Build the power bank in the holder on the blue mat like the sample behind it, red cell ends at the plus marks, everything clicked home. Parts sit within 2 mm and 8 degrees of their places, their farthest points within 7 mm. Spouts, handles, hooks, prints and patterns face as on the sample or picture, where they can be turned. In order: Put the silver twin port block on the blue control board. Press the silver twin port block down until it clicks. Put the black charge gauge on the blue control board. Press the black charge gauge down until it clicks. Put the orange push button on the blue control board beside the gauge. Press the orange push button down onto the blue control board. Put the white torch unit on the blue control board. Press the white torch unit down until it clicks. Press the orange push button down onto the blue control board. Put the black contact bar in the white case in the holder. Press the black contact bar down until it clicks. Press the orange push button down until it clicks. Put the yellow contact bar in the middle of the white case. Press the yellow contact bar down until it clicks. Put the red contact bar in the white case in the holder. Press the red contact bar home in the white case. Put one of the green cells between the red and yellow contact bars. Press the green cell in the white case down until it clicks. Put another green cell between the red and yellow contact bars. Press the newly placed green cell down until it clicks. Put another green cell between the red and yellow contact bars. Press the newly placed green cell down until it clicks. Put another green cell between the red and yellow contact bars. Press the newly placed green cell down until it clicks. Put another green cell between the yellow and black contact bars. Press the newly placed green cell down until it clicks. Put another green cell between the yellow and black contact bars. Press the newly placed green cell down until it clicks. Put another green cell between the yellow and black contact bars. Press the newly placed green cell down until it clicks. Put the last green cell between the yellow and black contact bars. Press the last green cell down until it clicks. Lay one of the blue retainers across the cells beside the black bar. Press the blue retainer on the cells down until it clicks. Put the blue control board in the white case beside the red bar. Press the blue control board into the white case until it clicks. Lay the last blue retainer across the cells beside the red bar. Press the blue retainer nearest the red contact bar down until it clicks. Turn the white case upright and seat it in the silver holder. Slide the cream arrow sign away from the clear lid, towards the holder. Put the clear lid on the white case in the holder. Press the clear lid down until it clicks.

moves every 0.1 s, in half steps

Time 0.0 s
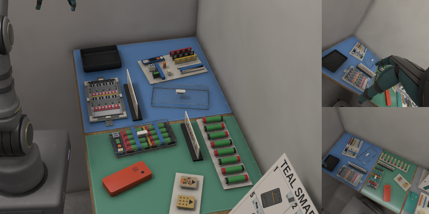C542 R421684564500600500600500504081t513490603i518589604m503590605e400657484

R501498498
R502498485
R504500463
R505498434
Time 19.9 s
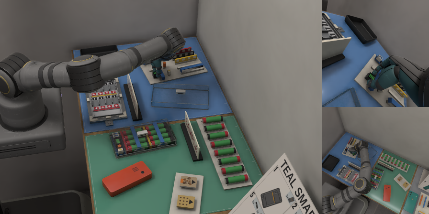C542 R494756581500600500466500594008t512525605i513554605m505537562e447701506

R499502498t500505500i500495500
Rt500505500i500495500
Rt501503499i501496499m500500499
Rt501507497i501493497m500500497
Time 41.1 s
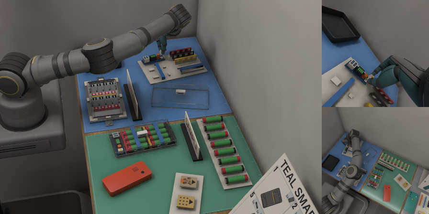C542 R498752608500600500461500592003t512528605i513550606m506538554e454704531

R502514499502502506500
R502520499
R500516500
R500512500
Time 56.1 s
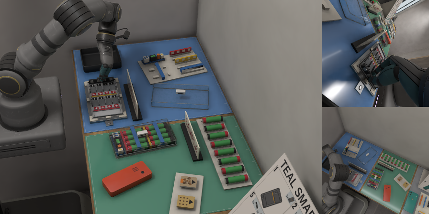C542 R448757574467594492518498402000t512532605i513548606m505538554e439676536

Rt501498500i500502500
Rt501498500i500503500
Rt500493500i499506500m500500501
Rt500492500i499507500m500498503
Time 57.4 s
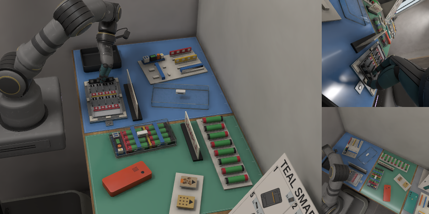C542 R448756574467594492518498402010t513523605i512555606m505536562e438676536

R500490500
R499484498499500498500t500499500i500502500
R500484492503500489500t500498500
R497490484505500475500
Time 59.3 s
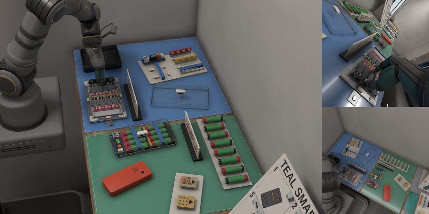C542 R448755569500600500518500402013t512522604i512557606m505537562e423664532

R501524498
R501528498
hold
Rt500497501
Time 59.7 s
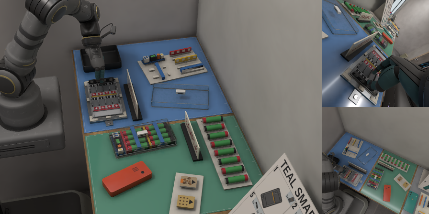C542 R448755569501600502518501402011t512524603i512557606m505537562e423664532

hold
Rt501496502
Rt501495503
R500520494
R500498494
R503474497496498501500t501494503
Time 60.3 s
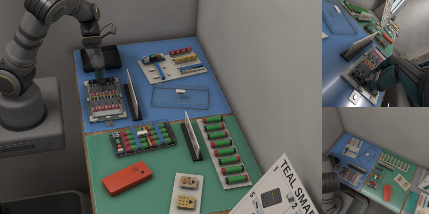C542 R448755569500600502518502402012t513522604i512557606m505537562e422663531

R513452509496478501500t501495502
R525438522498458501500t501500500
R534448531498440501500t500503499e476490490
R540460536498432499500e489496484
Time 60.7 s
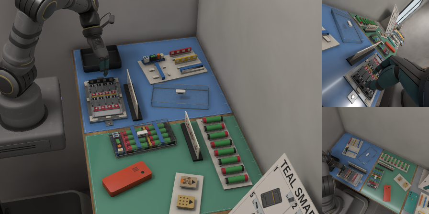C542 R451747571500600501534501406016t513519606i512557606m505537562e417661530

R542468537498426499500t499502499e496500480
R542470537499426498500e501500475
R542474537500426500500e505504469
R542476537500428500500e512510463
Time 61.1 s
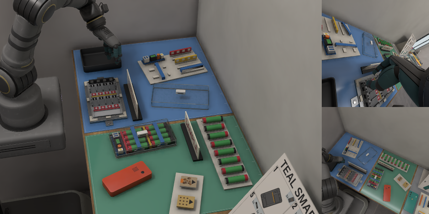C542 R459740579500600500576500435013t513521605i512557606m505537562e417661526

R542484537500428500500e520516463
R542492537502428499500e526520461
R542500535502426499500e528522460
R539506534502426499500e530526460
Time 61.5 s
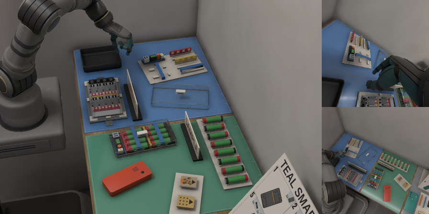C542 R467738587500600500597500476013t513521605i512557606m505537562e421664519

R536508531499428498500e532530459
R534510530500428500500e533536457
R531510528500428500500e535542456
R531512526502426499500e537548458
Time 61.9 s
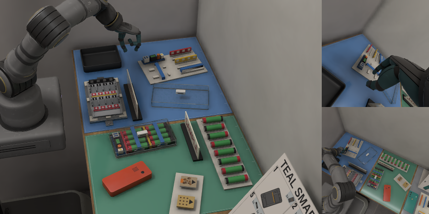C542 R473740592500600500597500523013t513521605i512557606m505537562e427671512

R530512524502426499500e542554460
R532512524502426499500e546560465
R532510524500428500500e550568472
R531510526500428500500e553576480
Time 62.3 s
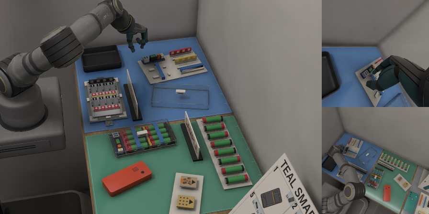C542 R479742597500600500577500564013t513521605i512557606m505537562e435681505

R531510526499426498500e555584490
R531512526499426498500e555588502
R530512524500426500500e545568518
R531512526500426500500e538546535
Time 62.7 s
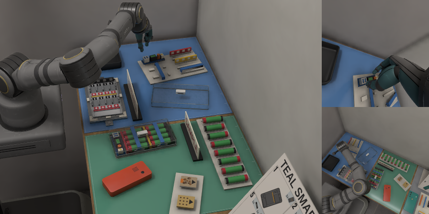C542 R484744602500600500540500592013t513521605i512557606m505537562e445696505

R531510526500426500500e534530550
R531510526499426498500e533526563
R531510526499426498500e529518575
R530512524501428498500e525516584
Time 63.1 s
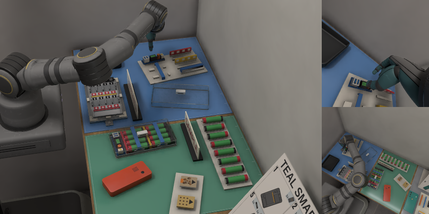C542 R490746607499600499494501600013t513521605i512557606m505537562e451701516

R525516522502438499500e520516582
R520524517502454499500e514518569
R511522509499474498500
R505516503499488498500
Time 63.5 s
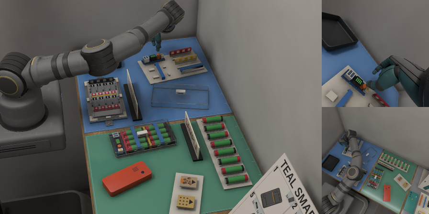C542 R494750611500600500463500593013t513521605i512557606m505537562e454704529

R502506499
R501504498
hold
hold
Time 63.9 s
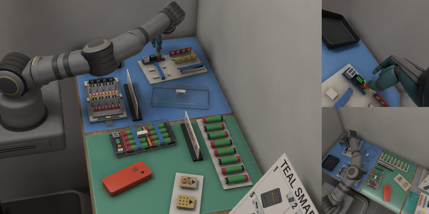C542 R494751611500600500461500592013t513521605i512557606m505537562e454705529

hold
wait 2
R502502501
R502506501
R502510501
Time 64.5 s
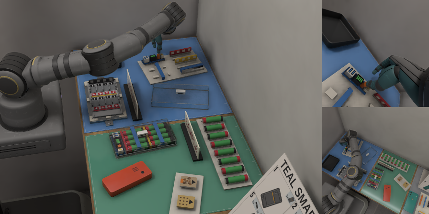C542 R494752611500600500461500592013t513521605i512557606m505537562e455705530

R502510499
R499514498
R499520498e499500498
R499526498e500498500
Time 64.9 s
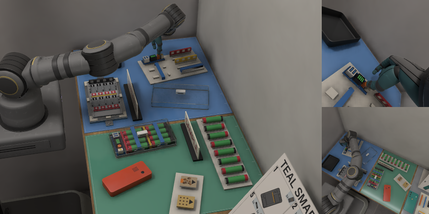C542 R494753611501600500462500592013t512521604i512557606m505537562e455705530

R502530499
hold
Rt501500500
hold
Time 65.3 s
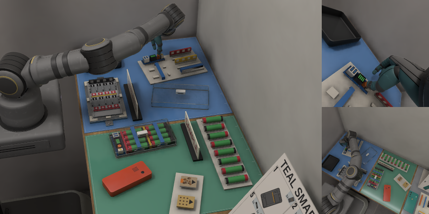C542 R494754611501600499462501592014t512521604i512557606m505537562e454704530

hold
hold
R501528502t502500502
hold
R499528504
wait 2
